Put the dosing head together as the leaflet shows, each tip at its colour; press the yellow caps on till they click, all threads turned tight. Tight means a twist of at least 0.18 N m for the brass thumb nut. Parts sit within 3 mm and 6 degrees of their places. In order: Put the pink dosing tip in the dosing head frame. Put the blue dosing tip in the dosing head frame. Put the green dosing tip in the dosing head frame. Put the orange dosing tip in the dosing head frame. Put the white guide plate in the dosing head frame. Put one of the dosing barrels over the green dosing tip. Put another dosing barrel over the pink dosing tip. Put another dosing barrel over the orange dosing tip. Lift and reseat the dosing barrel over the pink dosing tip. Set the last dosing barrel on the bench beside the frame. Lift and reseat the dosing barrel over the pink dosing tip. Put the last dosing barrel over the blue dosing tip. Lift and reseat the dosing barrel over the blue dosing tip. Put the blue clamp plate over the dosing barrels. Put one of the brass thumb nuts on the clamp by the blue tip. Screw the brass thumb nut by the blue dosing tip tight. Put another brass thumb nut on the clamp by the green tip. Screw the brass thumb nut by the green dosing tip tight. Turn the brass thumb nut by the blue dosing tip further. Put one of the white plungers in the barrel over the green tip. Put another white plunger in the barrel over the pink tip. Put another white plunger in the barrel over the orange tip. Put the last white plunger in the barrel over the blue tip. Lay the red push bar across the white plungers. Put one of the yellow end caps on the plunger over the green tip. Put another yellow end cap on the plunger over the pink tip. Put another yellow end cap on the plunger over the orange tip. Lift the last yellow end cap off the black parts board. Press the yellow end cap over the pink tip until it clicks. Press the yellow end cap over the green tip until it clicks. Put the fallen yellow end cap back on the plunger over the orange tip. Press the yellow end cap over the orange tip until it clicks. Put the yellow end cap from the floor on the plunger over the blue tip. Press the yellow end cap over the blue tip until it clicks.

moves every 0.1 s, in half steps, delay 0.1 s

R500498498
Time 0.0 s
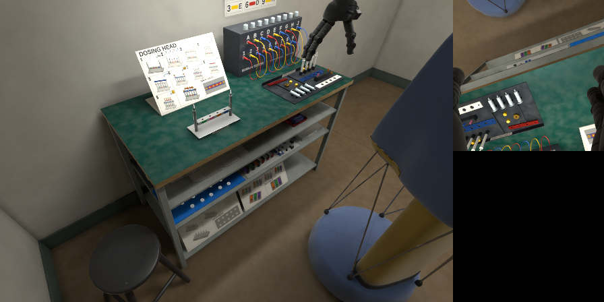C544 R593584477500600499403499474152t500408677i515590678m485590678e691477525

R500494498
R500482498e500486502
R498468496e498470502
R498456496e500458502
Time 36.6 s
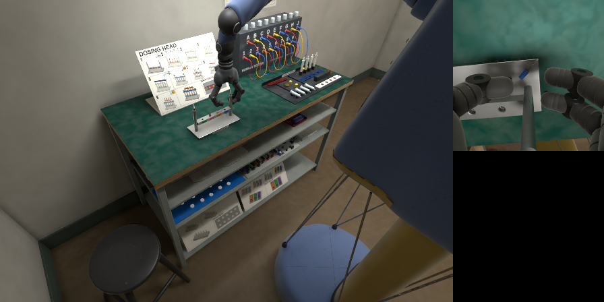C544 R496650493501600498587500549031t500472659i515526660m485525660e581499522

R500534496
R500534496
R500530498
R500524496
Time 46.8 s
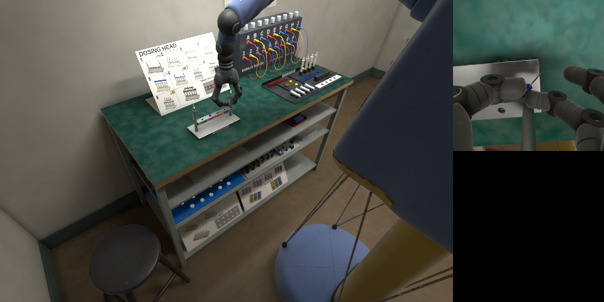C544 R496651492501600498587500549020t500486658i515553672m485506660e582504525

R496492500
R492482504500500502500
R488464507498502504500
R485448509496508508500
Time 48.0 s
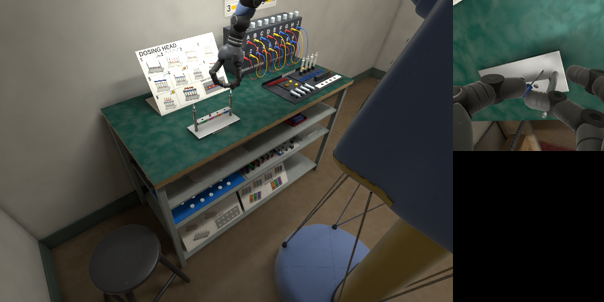C544 R492626494468593482591535520021t500486659i515554672m485506660e617504546

R500460492479518521500
R499462490477518521500e574542536
R499464488475518521500
R501464486475518521500
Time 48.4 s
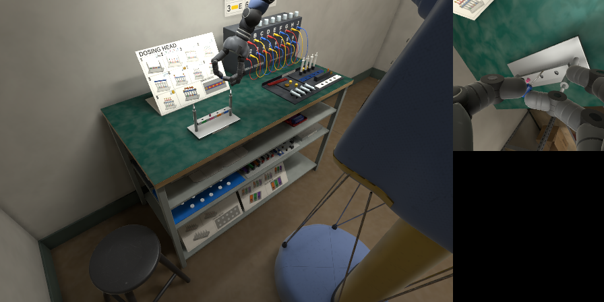C544 R492617493451583473586551499021t500486659i515554672m485506660e633512554

R501464484475516519500
R501470480473514519500
R500478472473514519500
R502492466473514519500
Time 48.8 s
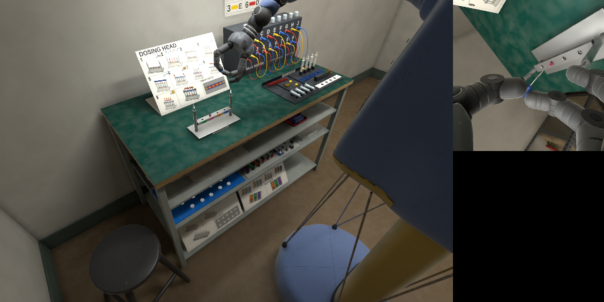C544 R491609489436569465577560478021t500486659i515554672m485506660e646524559

R500512468471512518500e543586516
R501530474471512518500
R501538478471512518500
R503542482469510518500
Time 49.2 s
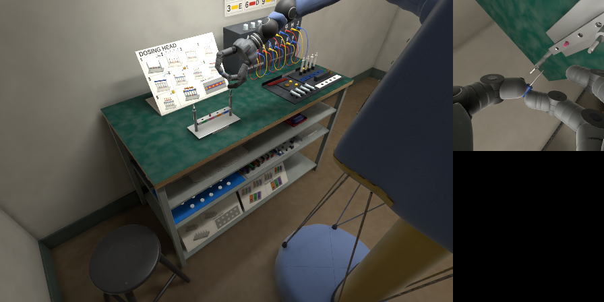C544 R491613483425552460566562457021t500486659i515554672m485506660e654544562

R503546486469508518500
R503550490469508516500
R501556490467508516500e531616488
R500560492469506518500e527612483
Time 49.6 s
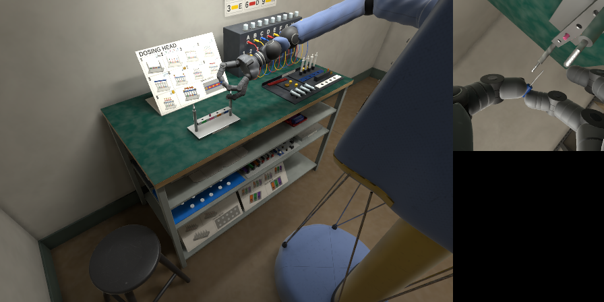C544 R492622481417532455555557439021t500486659i515554672m485506660e661568561

R500566494473504517500
R502568494477504513500
R500560496488502507500
R500544498
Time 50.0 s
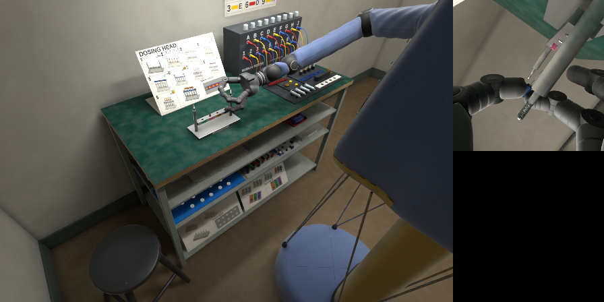C544 R492637480413515453547550427021t500486659i515554672m485507660e664587556

R498524496
hold
hold
hold
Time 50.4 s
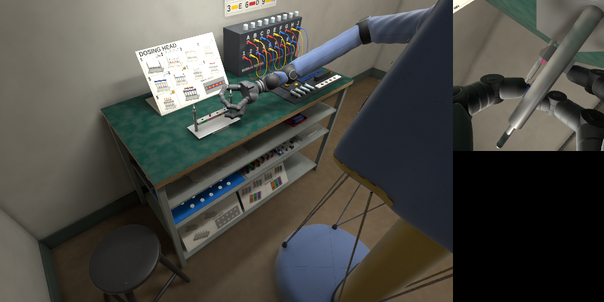C544 R492641480413514453547550427021t500486659i515554672m485506660e663589556

R502502498
R504508500500502500500
R502510498e502506498
R502510498e498500500
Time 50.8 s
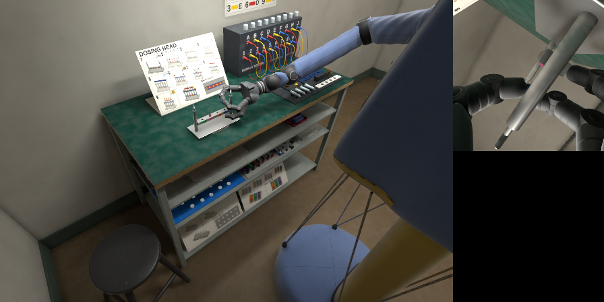C544 R492643481412514454546550427021t500486659i515554672m485506660e664590555

R500510498e500506498
R502510496e502508498
R502508496
R502508498
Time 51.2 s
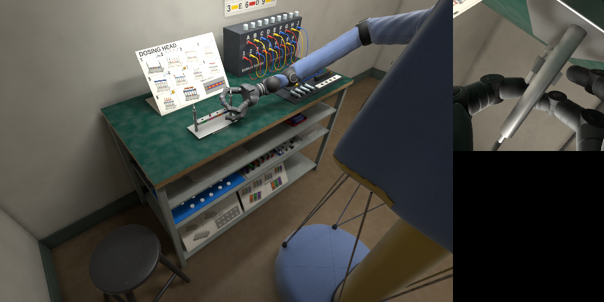C544 R493645481412514454546550427021t500486659i515554672m485506660e664591555

R500508498
R500508496
R500506496
hold
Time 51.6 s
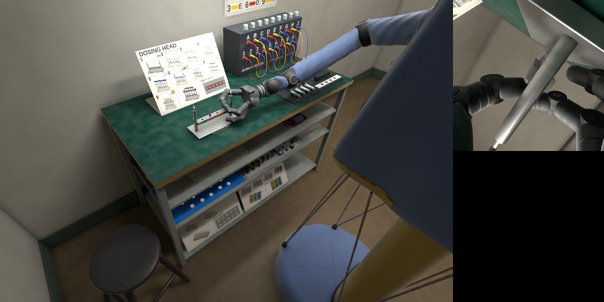C544 R493647481412514454546550427021t500486659i515554672m485507660e663592555

R500498498
hold
Rt500501500i500505500m500504502
Rt500501500
Rt500500499
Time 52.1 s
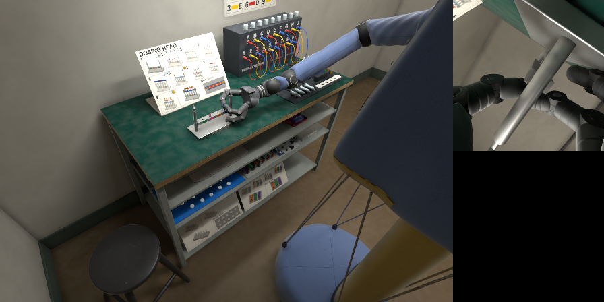C544 R493647481412514454546550427023t500487659i515556672m485508660e664592555

Rt500499500i500505500m500504502
Ri500505500
Ri500505500m500503502
Ri500504500m500498501
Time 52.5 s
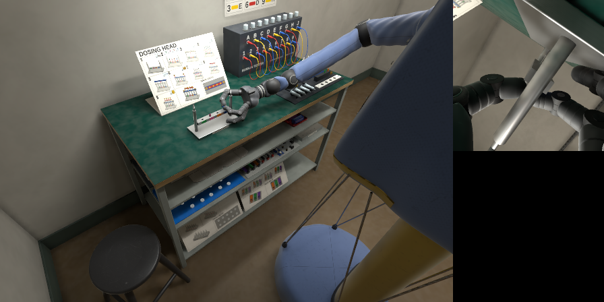C544 R493647481412514454546550427028t500486659i515562672m485512663e664592555

Ri500503500m500498501
Rt500501500i500504500
Ri500504500m500499501
R500498498i500504500
Ri500504500
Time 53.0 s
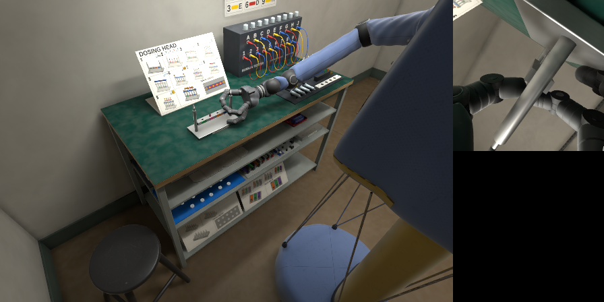C544 R493647481412514454547549427030t500487659i515567673m485511665e664592555

Rm500500501
Ri500504500
R500492498500500500500m500501501
R500486498m500501501
R500476496i500502500m500499501
R500468496m500498501
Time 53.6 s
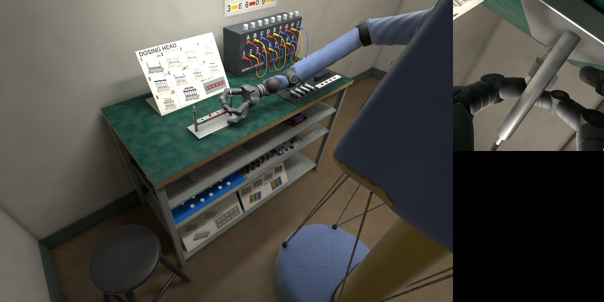C544 R493645481412514454546549427031t500487659i515570673m485511666e664591555

R500454498i500500501
R500440498i500500501e505466510
R498434498i500500501m500498501
R498434496i500501501
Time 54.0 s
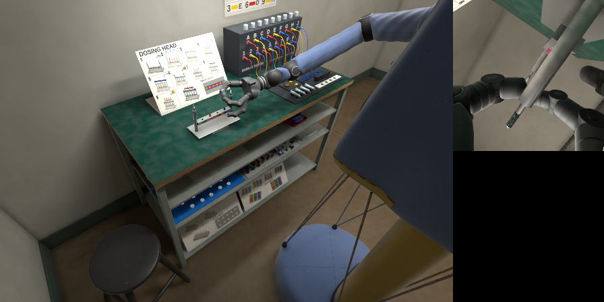C544 R493633481412514454546549426030t500487659i515571674m485509667e665584557

R498434496i500502500m500498500
R500442496i500502500m500498500
R500464498i500502500
Ri500502500m500498500
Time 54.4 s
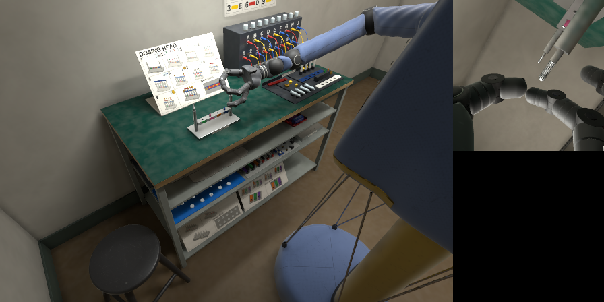C544 R493621481412514454547549427030t500487659i515573674m485507667e666579559

hold
Ri500502500m500499501
Rt500499500m500500501
Rt500491508i500504502m500511507
Rt500468520i500506503m500530513
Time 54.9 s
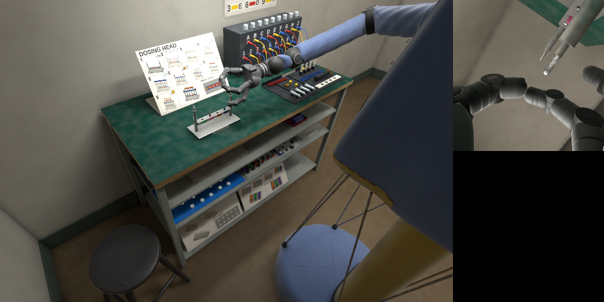C544 R493621481412514454547549427032t500486659i515575674m485506668e667579559

Rt500442521i500512504m500566513
Rt500439511i500511503m500565506
Rt500455499m500547498
Rt500479496i500503501m500524495
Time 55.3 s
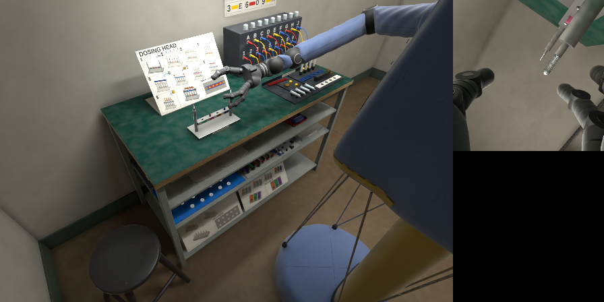C544 R493621481412514454547549427132t500425682i515589678m485571683e666579559

Rt500491497i500501500m500514496
Rt500497499
Rt500497499
R502492500t500503499i500494500m500495499e502488502
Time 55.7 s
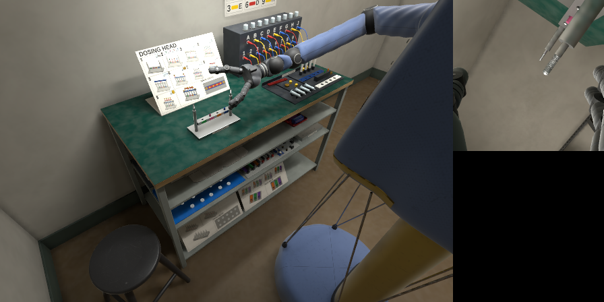C544 R493621481412514454547549427152t500411678i515590678m485589679e666579559

R508476504500500496500t500510499i500488500m500489500
R521462513502500492500t500510499i500489499m500489499
R546460531505500488500t500509499i500490499m500489499
R570464546505500486500t500507500i500489500m500489500
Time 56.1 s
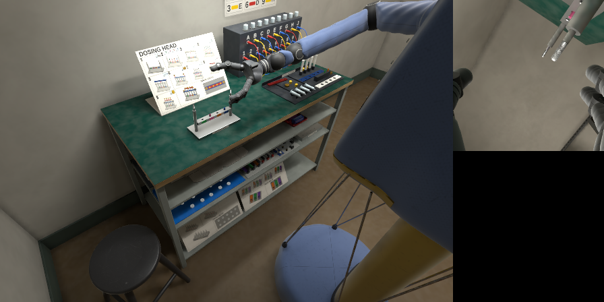C544 R497616484413518454548548427135t500421677i515578678m485578678e673570560

R581476557505500482500t500506500i500488500m500488500e592432503
R585486561505500480500t500506500i500488500m500488500e590434497
R585492561507500478500t500506500i500488500m500488500e589436493
R587500561507500476500t500507500i500488500m500488500e583440489
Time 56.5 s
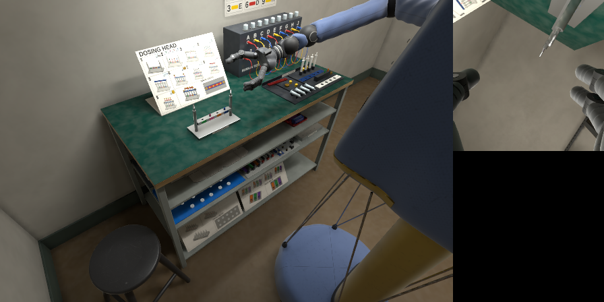C544 R515612497416531456553544428112t500429677i515564678m485563678e693556560

R587502561507500474500t500508500i500488500m500488500
R587502561508502472500t500509500i500488500m500488500
R587504561508502472500t500509500i500488500m500488500
R587506563510502470500t500509500i500488500m500488500e561456481
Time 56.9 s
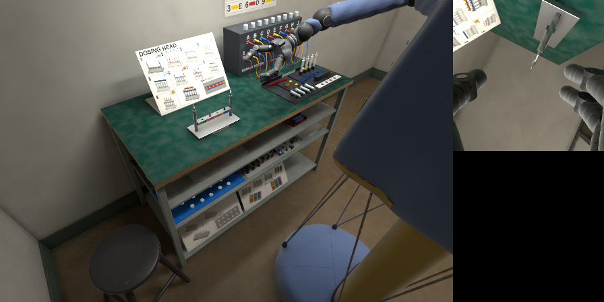C544 R534613511422548459560537429089t500438677i515550678m485549678e710546556

R585510561510502470500t500509500i500488500m500488500e551452483
R583510561510502470500t500509500i500488500m500488500
R585512561510504470500t500511500i500488500m500488500
R585512561510504468500t500512500i500488500m500488500
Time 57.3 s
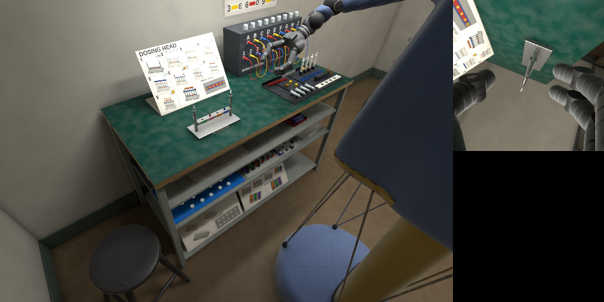C544 R554616525433565465565529430063t500449677i515536678m485535678e721538551

R583512561510504468500t500512500i500488500m500488500e523466487
R585514561510504468500t500512500i500488500m500489500e523470489
R585514561512504471500t500513500i500495500m500495500e517476489
R583514561512506471500t500513500i500495500m500496500e513474491
